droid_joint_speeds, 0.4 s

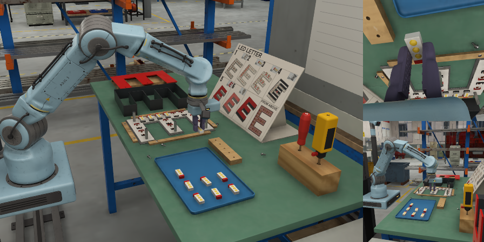R joints 35 38 30 87 -41 71 -113, 598 -162 90, 1 -1 -100, -100 -6 -1, 14. Torso joints 441. Base. Camera 124 -1144 622, 35 83 -42, 92 -39 1

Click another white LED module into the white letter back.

[-0.40, -0.06, 0.01, 0.09, 0.04, -0.05, 0.49, 1.00, 0.000, 0.000, 0.000, 0.000]
